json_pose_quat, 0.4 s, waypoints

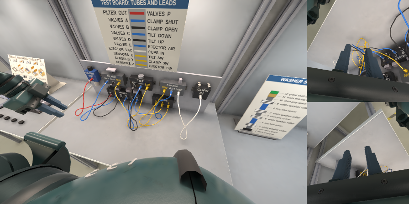R 260 -437 281, 19 34 -92, -88 47 -1, 28. L 263 434 286, 20 -33 -92, 88 48 2, 28. Base. Head 15 45. Camera 107 21 590, 68 18 -71, 26 -97 0
{"right": {"position": [0.260, -0.437, 0.281], "rotation": [0.174, -0.503, 0.841, 0.099], "gripper": 0.028}, "left": {"position": [0.263, 0.434, 0.286], "rotation": [0.173, 0.500, 0.843, -0.093], "gripper": 0.028}, "base": [0.000, 0.000, 0.000], "head": [0.262, 0.785]}

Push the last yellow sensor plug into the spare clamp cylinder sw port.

{"right": {"position": [0.261, -0.437, 0.281]}, "left": {"position": [0.261, 0.437, 0.285], "rotation": [0.170, 0.503, 0.842, -0.095]}}
